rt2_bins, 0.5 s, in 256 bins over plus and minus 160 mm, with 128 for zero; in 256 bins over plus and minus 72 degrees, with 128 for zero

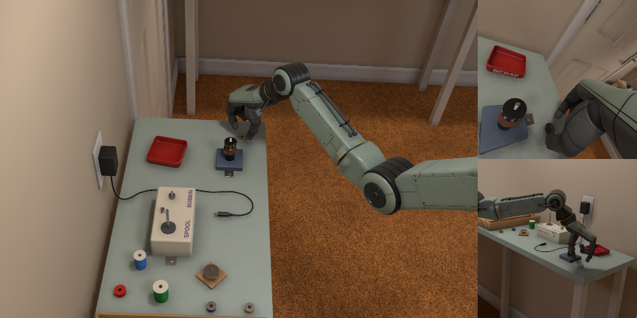R 754 -303 44, 0 0 -100, 95 -31 0, 19, tips 19 29 149, 20 83 150, 8 52 88, -13 48 79. Camera 303 714 1051, 29 -64 -71, -89 -45 5

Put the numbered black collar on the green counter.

0 125 156 186 128 128 128 201 128 127 128 128 128 128 128 128 128 128 128 128
